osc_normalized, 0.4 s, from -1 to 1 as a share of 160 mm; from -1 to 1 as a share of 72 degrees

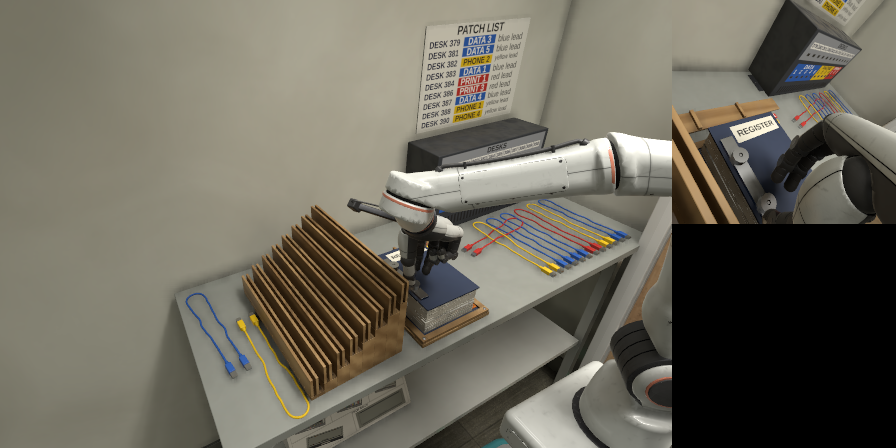R 445 230 142, 0 -1 -100, 51 -86 1, 33, tips 22 39 176, 33 93 178, 9 94 178, -14 57 93, -31 55 85. Base. Camera -99 695 705, 76 -37 -53, -45 -89 -1

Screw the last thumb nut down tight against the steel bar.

[0.001, -0.092, -0.002, 0.000, 0.000, 0.000, 0.52, 0.000, 0.000, 0.000, 0.000, 0.000, 0.000, 0.000, 0.000, 0.000, 0.000, 0.000, 0.000, 0.000, 0.000, 0.000, 0.000, 0.000, 0.000]
